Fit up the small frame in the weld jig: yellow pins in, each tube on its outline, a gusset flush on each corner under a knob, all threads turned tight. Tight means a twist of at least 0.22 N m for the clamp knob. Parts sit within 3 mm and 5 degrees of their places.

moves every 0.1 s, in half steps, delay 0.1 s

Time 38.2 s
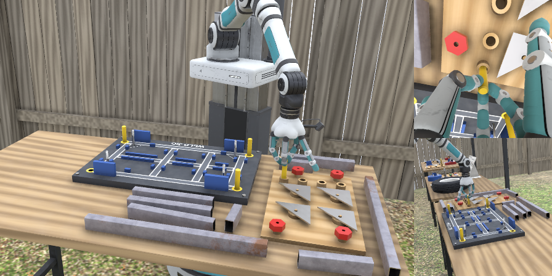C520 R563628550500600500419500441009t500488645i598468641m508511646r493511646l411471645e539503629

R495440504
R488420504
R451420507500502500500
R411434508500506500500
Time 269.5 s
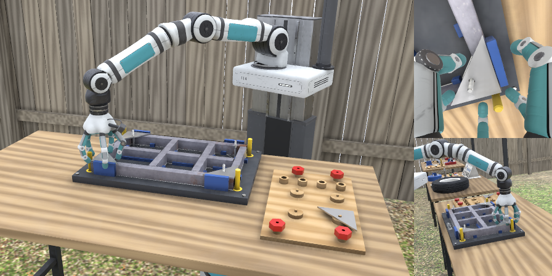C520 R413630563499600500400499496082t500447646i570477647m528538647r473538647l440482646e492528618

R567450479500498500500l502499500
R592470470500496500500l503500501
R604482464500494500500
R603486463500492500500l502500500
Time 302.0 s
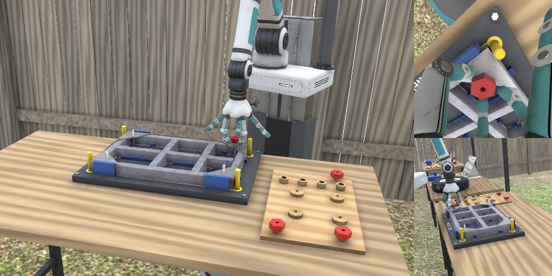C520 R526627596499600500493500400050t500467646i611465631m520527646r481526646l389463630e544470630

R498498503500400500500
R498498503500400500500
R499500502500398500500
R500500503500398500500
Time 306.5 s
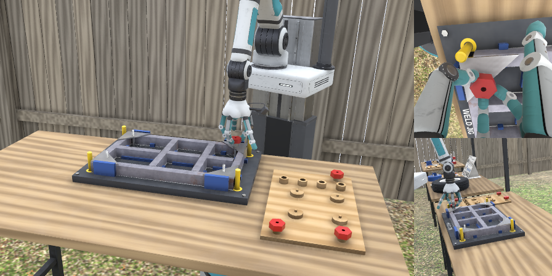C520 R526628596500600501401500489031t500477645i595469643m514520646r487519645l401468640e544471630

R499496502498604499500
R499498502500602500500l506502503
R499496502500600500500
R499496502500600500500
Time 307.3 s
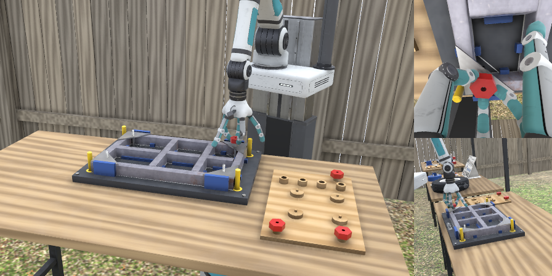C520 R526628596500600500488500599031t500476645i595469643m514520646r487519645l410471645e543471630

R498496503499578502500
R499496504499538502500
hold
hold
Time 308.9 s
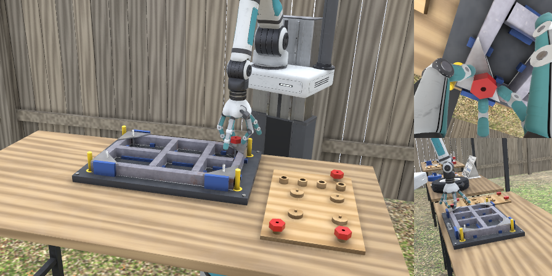C520 R526628596500600500413500550051t500467646i606466635m520527646r481528646l396466636e543470630

R499498502500398500500i504498496l493498494
R500498503500398500500
R500498503500396500500i504499496
R500498503500394500500
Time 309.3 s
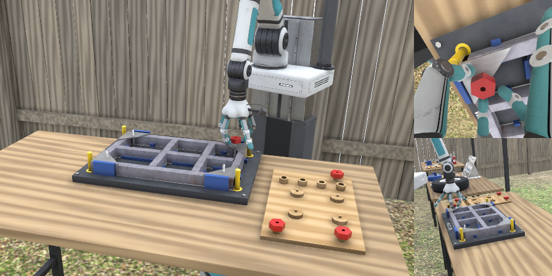C520 R526627596500600500403500474050t500467646i609464633m520527646r481527647l388464630e544470630

R499498502500394500500
R498498503500394500500
R499500504500394500500
R500500503500394500500
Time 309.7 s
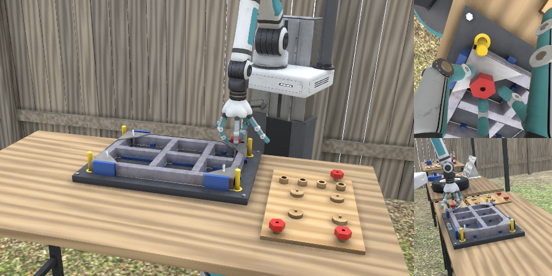C520 R526627596500600500461500408050t500467646i609465633m520527646r481527647l388464630e544470630

R500498503500396500500
R499498502500398500500
R499498504500398500500
R499498504500398500500
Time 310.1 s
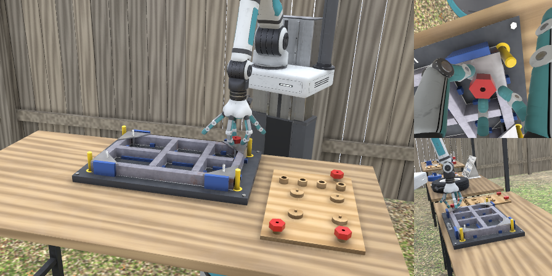C520 R526627596500600500538500408050t500467646i609465633m520527646r481527647l388464630e544470630

R499498502500400500500
R499498502500400500500
R500500503500398500500
R500500503500398500500
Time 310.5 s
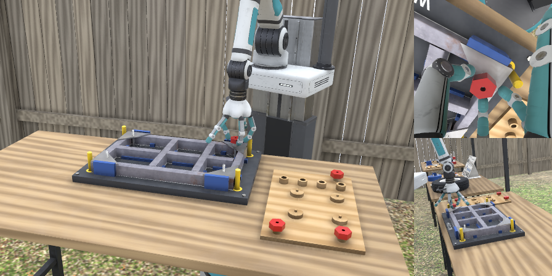C520 R526627596500600500588500452050t500467646i609465633m520527646r481527647l388464630e544470630

R500498503500398500500
R498498503500398500500
R498498503500400500500
R500498503498400499500
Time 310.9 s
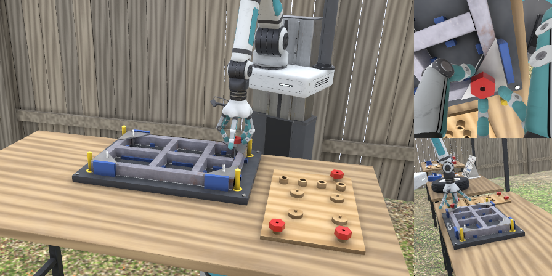C520 R526627596499600500593500536050t500467646i609465633m520527646r481527647l388464630e544470630

R500498503498398499500
R499498504500418500500
R499498502500458500500
hold
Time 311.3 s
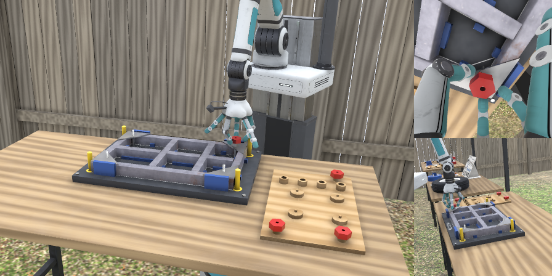C520 R526627596500600500560500580050t500467646i609465633m520527646r481527647l388464630e544470630

hold
hold
Rt500502500m498498500r502497500
R499500504500502500500t500506500m496495500r503495500
R499500504500504500500t500509500m495493500
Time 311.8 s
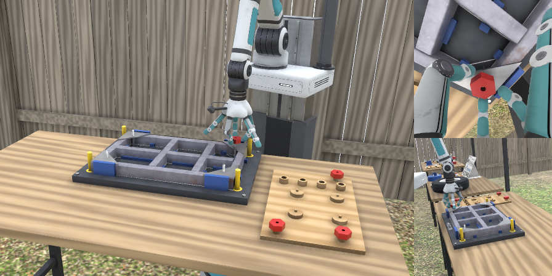C520 R526627596500600500559500581045t500470646i609465633m518525646r482525647l388464630e544470630

R500498503500508500500t500504500m497496500r503495499
R500498503500520500500t500504500m497496500r503495500
R499498502500536500500t500505498m497496498r503496498
R499498502500564500500t500514493i501500499m492490494r507491494l504501504
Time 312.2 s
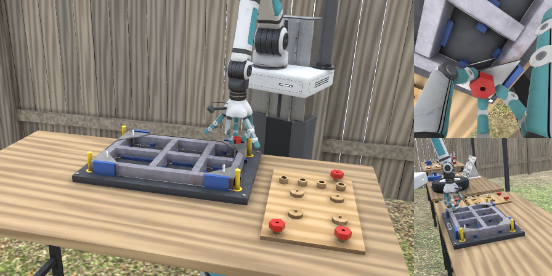C520 R526627596500600500568500573036t500474647i609465633m516522647r485520647l388464630e544470630

R499498502500590500500t500522487i498501502m488484489r511485489l506502505
R499498504500600500500t500525485i495501504m486481487r513482488
R499498504499602502500t500527483i495501504m484479485r514480487l506502505
R499496504499602502500t500529480i495501504m483477483r515479484l506502505
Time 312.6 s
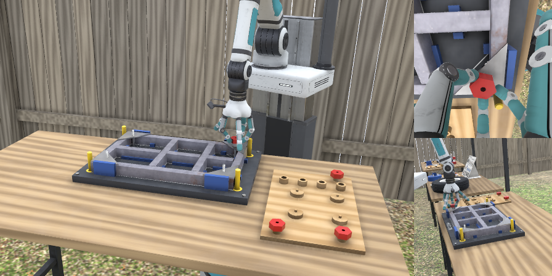C520 R526628595500600500599500515033t500477645i605466636m515521646r486519645l393466635e544471629

R499496504500602500500l506502505
R499496504500602500500i497501502r515479485l506502504
R499496504500602500500t500528481
R499496504500602500500
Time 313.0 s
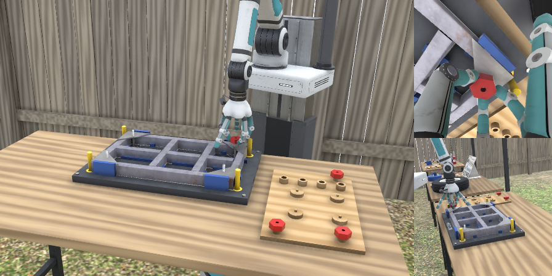C520 R526628595499600500581500442032t500477645i601467639m515521646r487519645l400468640e543471629

R500496503500602500500i497501502m484476483l504501502
R502496504500602500500l505501503
R502496504500602500500i497501502l505502503
R500496503500602500500l505501502
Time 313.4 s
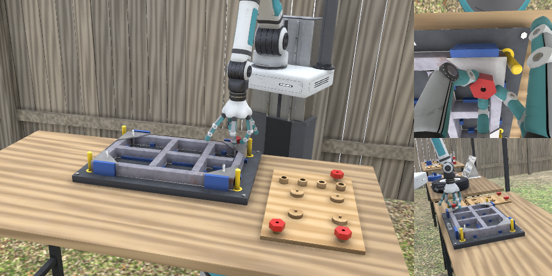C520 R526628596500600500517500401032t500477645i598468641m515521646r487519645l405469642e543471629

R500496503500602500500
R500496503500602500500l503501501
R500496503500602500500
R500496503500604500500
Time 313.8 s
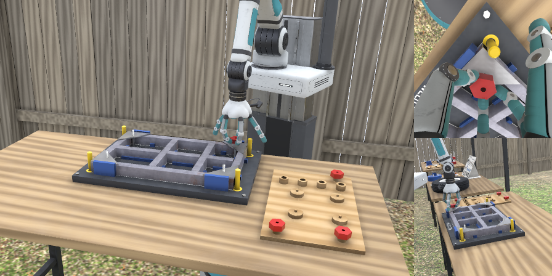C520 R526628596500600500435500424032t500477645i597468642m515521646r487519645l409470644e543471629

R500496503500606500500
R500496503500606500500
R500496503500604500500
R500496503500602500500
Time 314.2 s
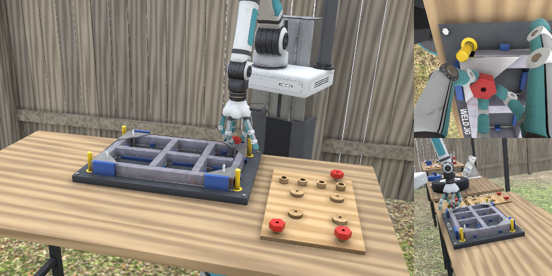C520 R526628596500600500401500484032t500477645i597468642m515521646r487519645l410471644e543471629

R500496503498602499500
R499496502498602499500i499501500r513478485l501500501
R499496502500602500500
R499496502500602500500i498501501
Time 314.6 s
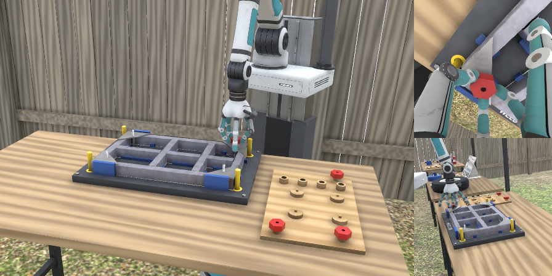C520 R526628596500600500418500558032t500477645i596469642m515521646r487519645l410471645e543471629

R499496502500602500500i496501502
R499496502500602500500
R499496502500602500500
R499496502500602500500i497501501
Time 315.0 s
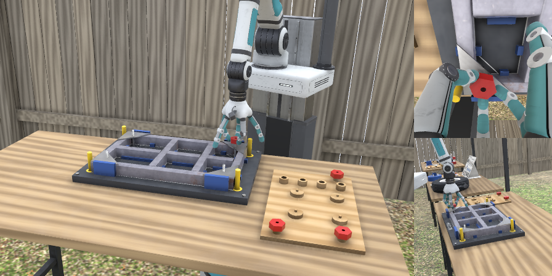C520 R526628596500600500482500598032t500477645i593470644m515521646r487519645l411471645e543471629

R499496504500590500500
R499496504500550500500
R499496504500516500500
hold
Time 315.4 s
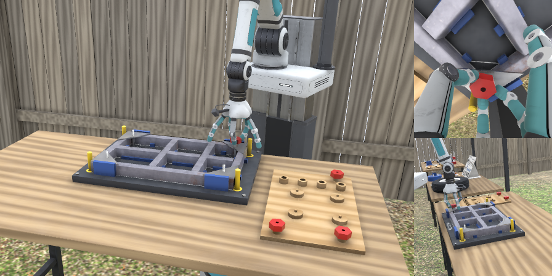C520 R526628596500600500534500594032t500477645i590471645m515521646r486519645l411471645e543471629

hold
R499496504500494500500t500519489i499500500m489483490r509486492
R499496504500488500500t500505498i499500500m497496498r502496498
R499496504500476500500t500499500i501500500m501500500r500501500
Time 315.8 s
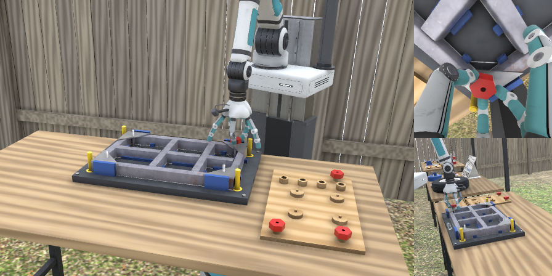C520 R526628596500600500532500595033t500476645i589471645m515521646r486519645l411471645e543471629

R499496502500460500500i501500500m501500500
R499498502500434500500t500500499m501500499r501501499
R500498503498410499500t500500499m501500499r501501499
R500498503498400499500t500497499m502502499r499503499
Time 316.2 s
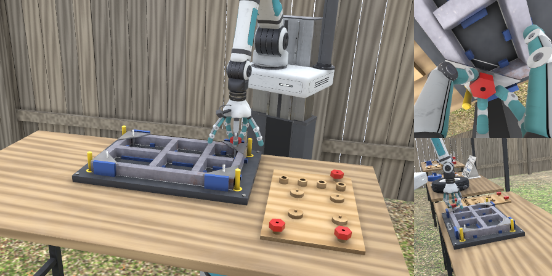C520 R526628596500600500483500599037t500474645i590471645m516523646r484521646l411471645e543471629

R498498503500398500500t500494500i509497495m504504500r497506500l490497495
R498498503500398500500t500493501i515495491m503503501r497506501l487496492
R500498503500398500500t500496501i516495490r498504501l487496492
R500500503498398499500t500498501i513496490l490497493
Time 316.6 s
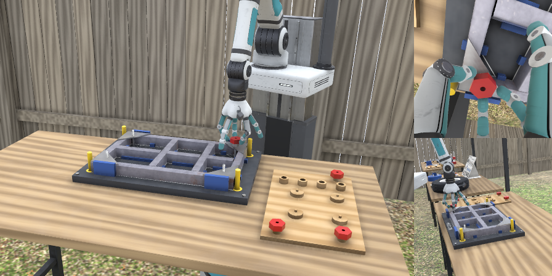C520 R526628596500600500425500566048t500468646i600467639m519526646r481526646l401468640e543471629

R500500503498398499500i509497493l490497492
R498498503500400500500i506498495
R498498503500398500500
R500498503500394500500l496499496
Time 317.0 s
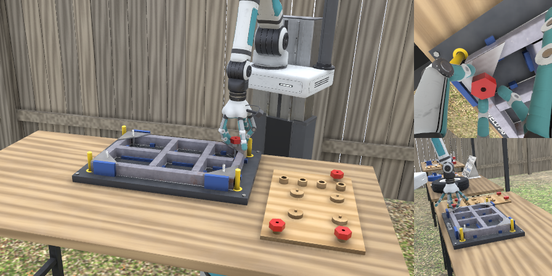C520 R526628596500600500400500495050t500467646i612464630m519526646r481527646l392465634e543471629

R500498503500394500500i500500499
R500498503500394500500
R499498502500394500500i501500499l495498495
R499498502500394500500i502499498l495498495
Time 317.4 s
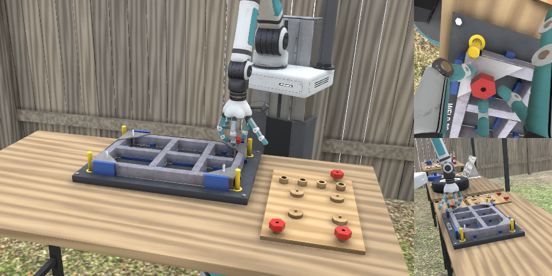C520 R526628596500600500435500424050t500467646i610464632m519526646r481527646l392465634e544471629

R499498502500394500500i502499498
R499500504500396500500i504499496l498499498
R499500504500398500500l498499498
R500498503500398500500
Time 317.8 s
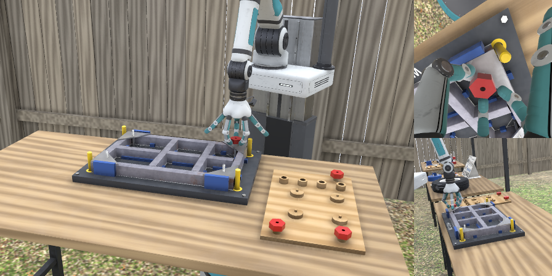C520 R526628596499600500509500400050t500467646i610464632m519526646r481527646l391465633e544471629

R499498502500398500500l496499496
R500498503500400500500
R499498504500400500500
R499498504500398500500
